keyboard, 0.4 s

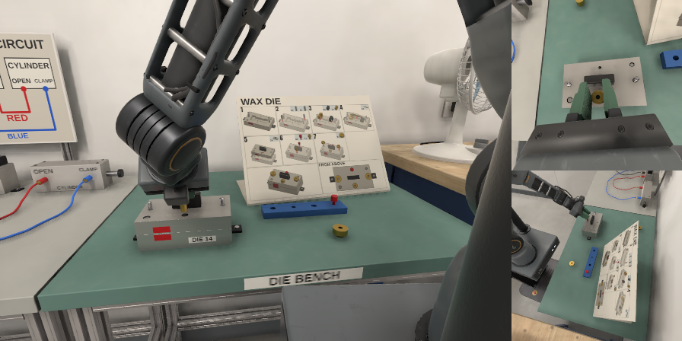R -134 162 419, -17 63 76, 98 1 21, 21. Base. Camera 276, 0 30 95, 100 1 0

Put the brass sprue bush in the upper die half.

> d1 f3 s1 x19
